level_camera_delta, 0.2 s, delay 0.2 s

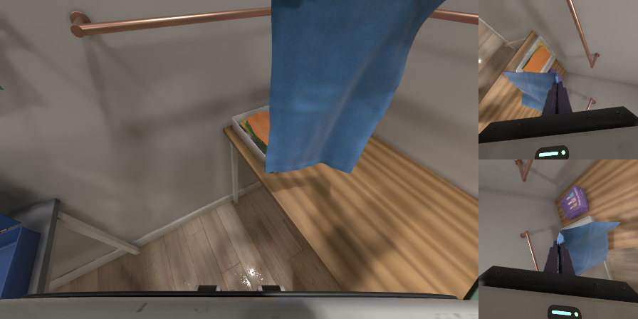R 255 9 304, -4 68 73, -10 73 -68, 4. L 75 9 304, 26 69 68, 9 -72 69, 3. Base. Head 0 50. Camera 1278, 0 77 64, 100 0 0

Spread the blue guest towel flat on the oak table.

R501501501499500501496 L502500500500500500498 B547497426
